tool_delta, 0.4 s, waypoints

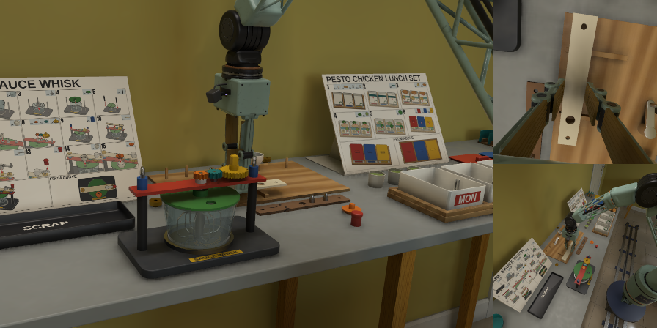R -1 389 1207, 0 100 1, -48 -1 87, 39. Base. Camera 1303, 2 28 96, 100 -6 0

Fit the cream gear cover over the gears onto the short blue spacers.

R542456362500500500461 B500500500
